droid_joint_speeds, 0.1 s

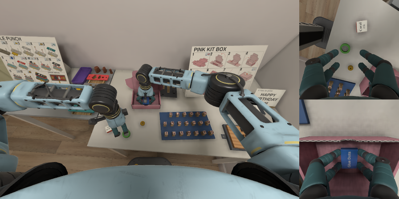R joints 77 7 -96 71 80 -79 -25, 486 23 19, 0 0 -100, -1 100 0, 35, tips 19 -25 130, 19 26 131, -19 26 131, -19 -25 131. L joints 88 52 -100 141 81 -84 -71, 295 134 96, 0 0 -100, 94 34 0, 48, tips 19 32 131, 19 -32 131, -19 -32 131, -19 32 131. Torso joints 678. Base. Head 0 56. Camera 125 1 566, 56 0 -83, 0 -100 0

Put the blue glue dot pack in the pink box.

[0.00, 0.00, 0.00, 0.00, 0.00, 0.00, 0.00, 0.82, 0.000, -0.028, 0.005, 0.000, 0.048, 0.012, 0.000, 0.046, 0.009, 0.000, -0.044, 0.009, -0.03, -0.06, -0.02, -0.01, -0.05, 0.01, 0.05, 0.57, 0.000, 0.000, 0.000, 0.000, 0.000, 0.000, 0.000, 0.000, 0.000, 0.000, 0.000, 0.000, 0.000, 0.000, 0.000, 0.00, 0.00, 0.00]
